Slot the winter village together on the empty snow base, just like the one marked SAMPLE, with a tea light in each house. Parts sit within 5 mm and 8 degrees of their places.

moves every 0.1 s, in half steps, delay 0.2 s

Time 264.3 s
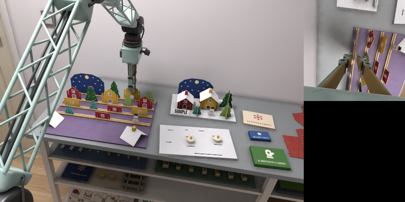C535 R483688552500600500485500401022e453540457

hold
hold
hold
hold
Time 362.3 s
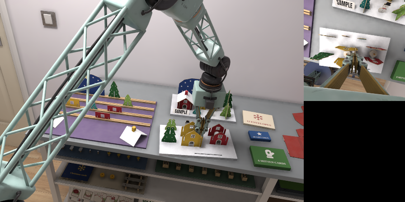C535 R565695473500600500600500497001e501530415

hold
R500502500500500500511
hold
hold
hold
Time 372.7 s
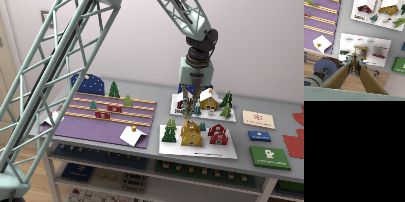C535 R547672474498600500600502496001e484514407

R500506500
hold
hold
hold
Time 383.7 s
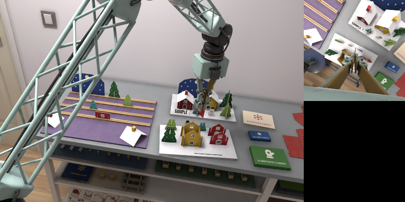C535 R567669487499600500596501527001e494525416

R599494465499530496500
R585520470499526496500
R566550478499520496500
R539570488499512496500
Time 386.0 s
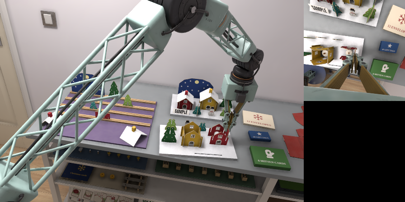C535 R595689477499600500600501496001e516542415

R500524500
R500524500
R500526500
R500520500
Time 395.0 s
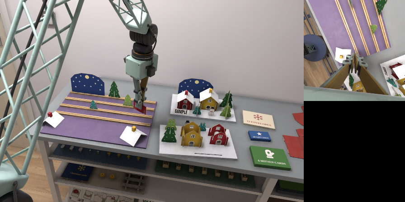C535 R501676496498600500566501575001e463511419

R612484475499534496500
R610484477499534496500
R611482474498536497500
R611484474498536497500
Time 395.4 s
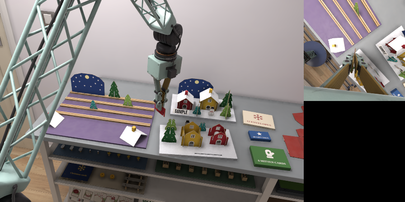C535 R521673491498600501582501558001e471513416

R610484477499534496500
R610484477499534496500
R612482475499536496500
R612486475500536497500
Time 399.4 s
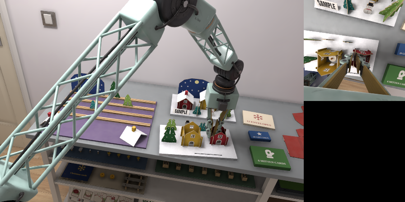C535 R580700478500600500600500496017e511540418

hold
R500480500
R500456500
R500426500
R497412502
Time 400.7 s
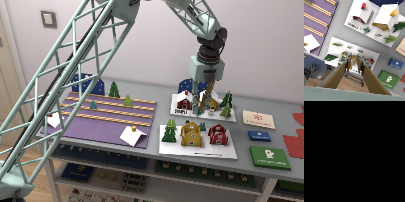C535 R560674491501600500598499520022e493525417

R405496560500466503500
R405498560500466503500
R406498561502468503500
R406496561502468503500
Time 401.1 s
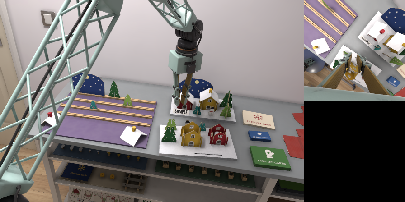C535 R540673504501600499590499543022e482523424

R405496560502468503500
R406496561500468503500
R407496560500468503500
R406498561501468502500
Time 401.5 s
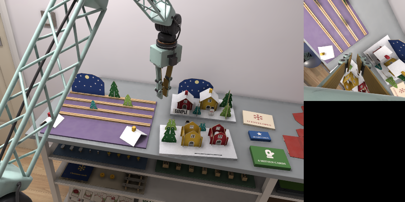C535 R520672517501600500577499563022e471523430

R406498558502468503500
R405496560502468503500
R405496560502468503500
R405496560501468502500
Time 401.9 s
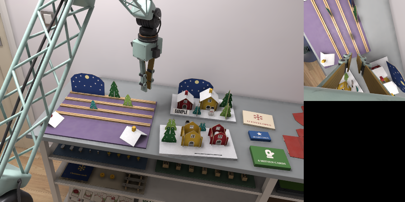C535 R500671529501600499560500580022e461524437

R407496560501468502500
R406496561500468503500
R407496560502468503500
R411500558502470503500
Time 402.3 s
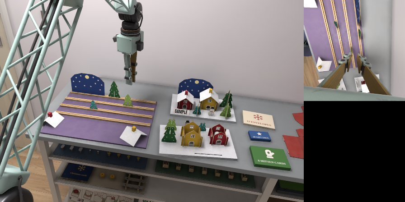C535 R480670542501600499539500592022e450526444

R422504549502474503500
R437510543502478503500
R464520522501486502500
R486524508
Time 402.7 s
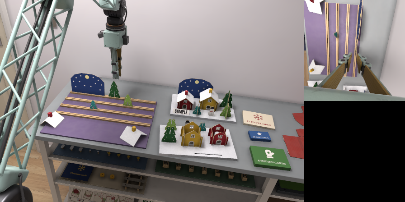C535 R462670554501600499519501598022e440530451

hold
R500506500
hold
R501500502501500502500
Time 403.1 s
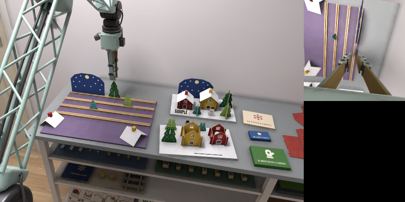C535 R458674556501600499515501599022e438533454

hold
hold
hold
R500512500
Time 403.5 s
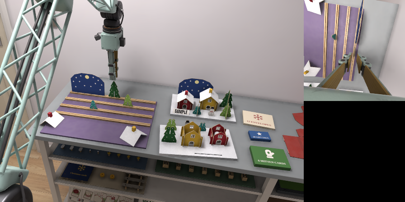C535 R458674556500600500515500599022e439533454

R500522500
R500532500
R499534498
R500530500
R500520500
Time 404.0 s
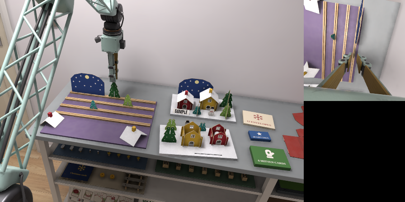C535 R458678556500600500515500599022e439535455

R500508500
hold
hold
R500498500500500500478
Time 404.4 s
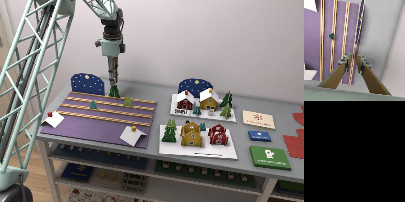C535 R458682556500600500515500599022e439537457

hold
R500500500
hold
hold
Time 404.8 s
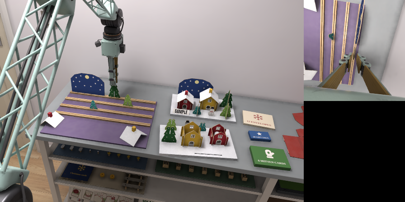C535 R458682556500600500515500599013e439537457

hold
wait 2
R500482500
R502460499
R502428496
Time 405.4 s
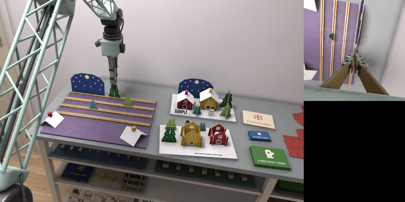C535 R458682556500600500515500599002e439537457

R507412492500504500500
R519406478500512500500
R534414462498520501500
R551442441498528501500
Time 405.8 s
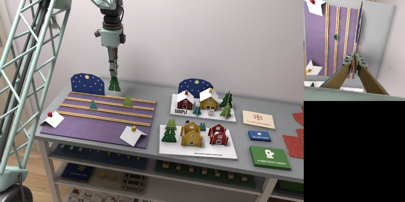C535 R459667555500600501517499599002e438531451

R561472429498534501500
R566492422497538500500
R566494422496538501500
R566494422494538499500
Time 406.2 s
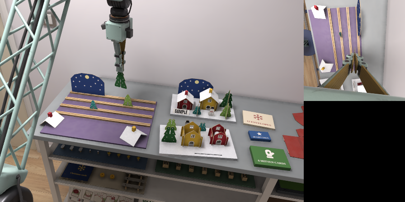C535 R470656542500600502538498593002e442520440

R568496424496538498500
R568496424496538498500
R566496422497538500500
R566496422497538500500
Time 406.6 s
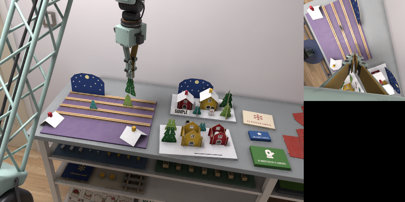C535 R484655525499600501562499578002e449514429

R566494422496538498500
R568494424496538498500
R568494424496538498500
R566496422497538500500
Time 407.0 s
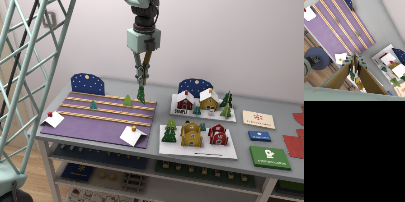C535 R498654509499600501582500557002e454508419

R565496423497538500500
R566496422496538498500
R568496424498538497500
R566496425498538497500
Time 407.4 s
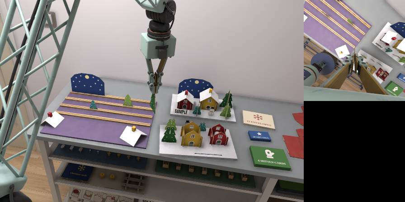C535 R513653492499600501595501532002e460505409

R563494425496536498500
R555502436496530498500
R544510449496524498500
R525520471496514498500
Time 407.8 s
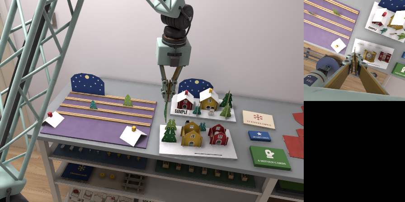C535 R526652477499600501600501505002e465502400

R509524488499506498500
R500518500
R498506501499500498500
hold
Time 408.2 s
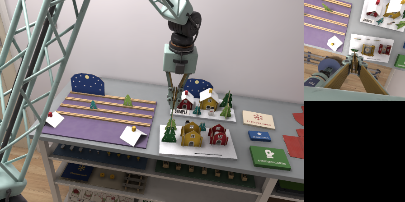C535 R531656471499600500600501496002e469502398

hold
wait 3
R503502500
R503506500
R501512502
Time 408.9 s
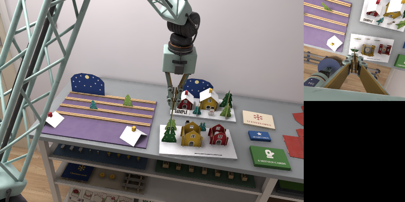C535 R531657471500600500600500496002e469503399

R500518500
R500524500
R500526500
R500528500
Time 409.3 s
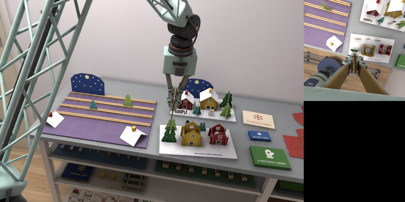C535 R531660471500600500600500496002e470504400

R500530500
R500532500
R500530500
R500524500
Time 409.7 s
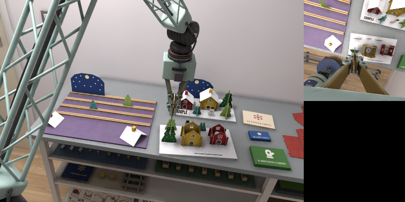C535 R531666471500600500600500496002e473506403

R500522500
R500524500
R500528500
R500528500
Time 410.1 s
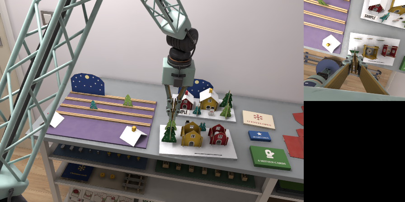C535 R531671471500600500600500496002e474508405

R500528500
R500528500
R500528500
R500522500
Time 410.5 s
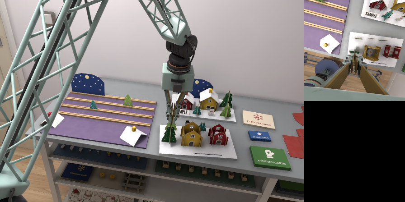C535 R531677471500600500600500496002e476510407

R500512500
R500504500
hold
hold
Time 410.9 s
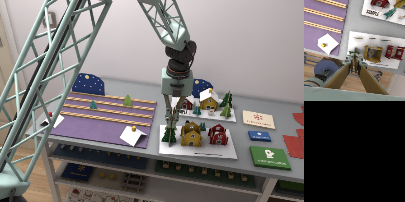C535 R531681471500600500600500496002e478512409

R500502500500500500510
R500500500500500500506
hold
hold
hold
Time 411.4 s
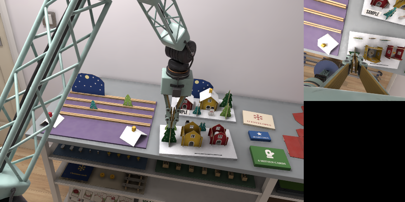C535 R531681471500600500600500496009e478512409

hold
hold
R500480500
R500458503500498500500
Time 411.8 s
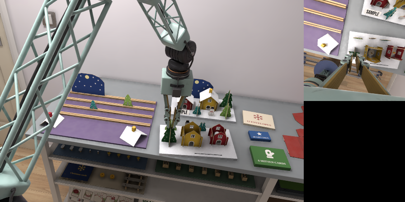C535 R531681471500600500600500496012e478512409

R490434510500492500500
R481430524500486500510
R466454541500474500500
R457488553498466501500
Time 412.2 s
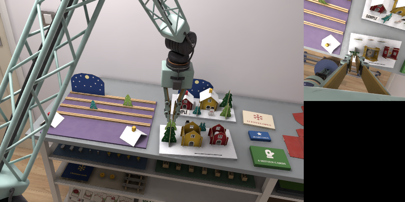C535 R530671473500600501600500500012e474508406

R451510562498462501500
R450512560500460500500
R451510562501460502500
R450512563501460502500
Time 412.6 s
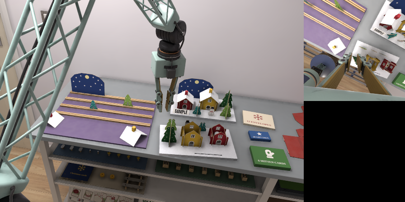C535 R521668484500600500597500524022e468508409

R450510560501462502500
R450510560503462500500
R453512561501462502500
R451512562501462502500
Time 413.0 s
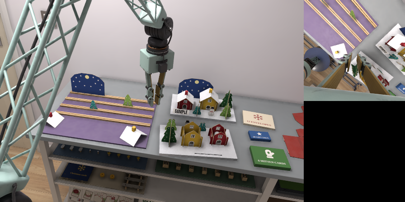C535 R510670497501600499586500551022e464511418

R451510562504462502500
R449510559504460502500
R452510559503460500500
R453512561501462502500
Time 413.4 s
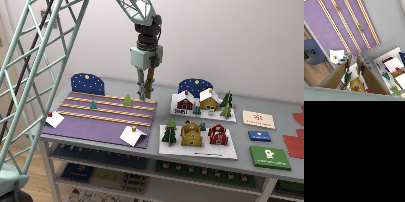C535 R500673510500600499568500573022e460515426

R451510562501462502500
R450510560503462500500
R449510559503462500500
R453512558504462502500
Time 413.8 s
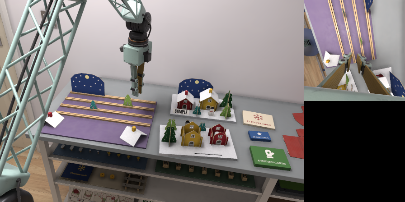C535 R490675523500600499544501590022e455520434

R460516553502468503500
R469518541501474502500
R481526524503484500500
R492526509
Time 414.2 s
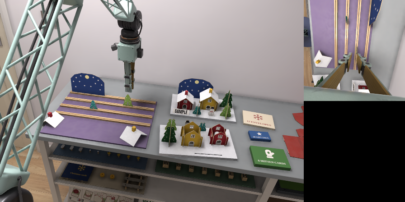C535 R480677534500600499520501598022e451525442

R498516501
hold
hold
hold
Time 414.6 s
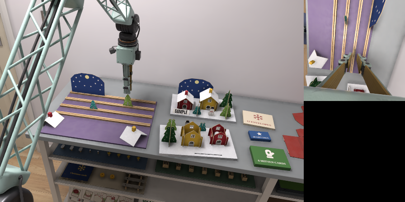C535 R479682537500600500515500599022e450528446

hold
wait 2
R500516497
R499532496
R499538498
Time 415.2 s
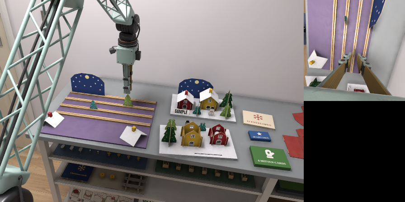C535 R479682537500600500515500599022e450527445

R500528500
R500514500
R500506500
hold
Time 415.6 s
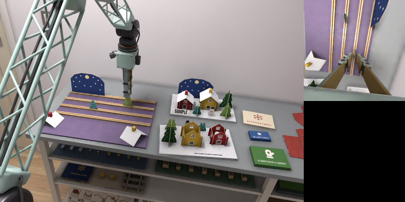C535 R479688536500600500515500599022e451530448

R500500500500500500478
hold
hold
hold
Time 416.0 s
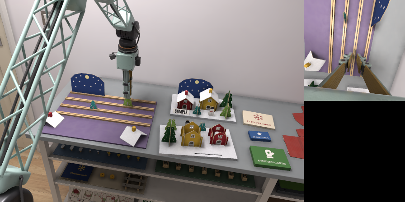C535 R479689536500600500515500599016e451530448

hold
hold
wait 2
R500482500
R503462498500502500500
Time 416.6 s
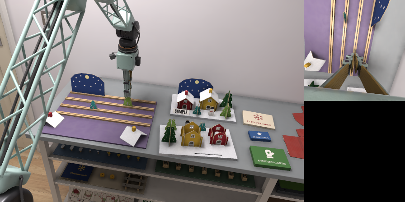C535 R479689536500600500515500599002e451530448

R515444486500512500500
R529444475500522500500
R542458466498530501500
R549476463498536501500
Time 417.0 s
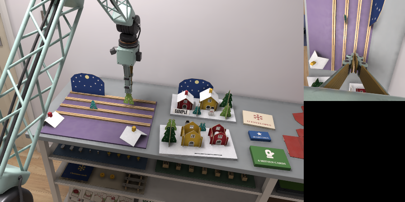C535 R480680534500600501521499598002e450527444

R551488461498538501500
R550488460498538501500
R550486460497538500500
R551486459499538498500
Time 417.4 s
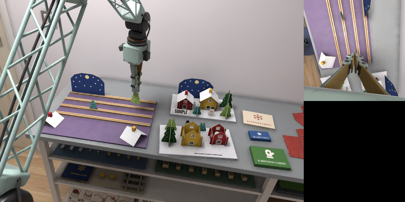C535 R491675526499600501545500589002e455522437

R550488460499536498500
R553488460499536498500
R551486461497538500500
R550486460497538500500
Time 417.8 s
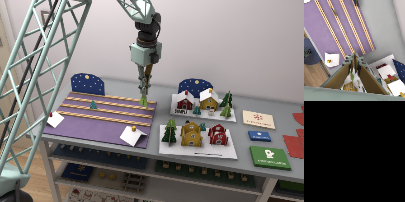C535 R501672518499600501568500573002e460519431

R550488460499538498500
R550488460499536498500
R550488460499536498500
R550486460497538500500
